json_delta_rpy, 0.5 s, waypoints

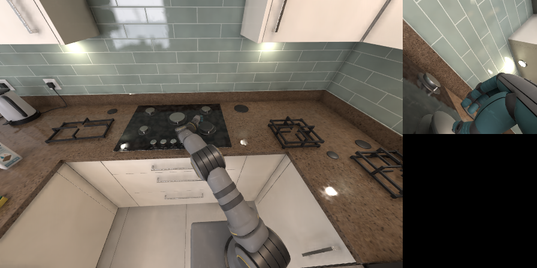R 708 133 80, 56 -32 -77, 66 -39 64, 22, tips 13 22 104, 18 56 105, 4 57 105. Base. Head -3 43. Camera 23 155 619, 73 -4 -68, -5 -100 0

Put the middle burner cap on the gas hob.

{"arm": {"position": {"x": 0.0, "y": 0.1, "z": 40.2}, "thumb": {"thumb_x": 0.0, "thumb_y": -0.3, "thumb_z": 0.3}, "index": {"index_x": 0.0, "index_y": -0.6, "index_z": -0.7}, "middle": {"middle_x": -0.1, "middle_y": -0.2, "middle_z": -0.1}}, "base": {"forward": 0.0, "left": 0.1, "turn_left": 0.0}}
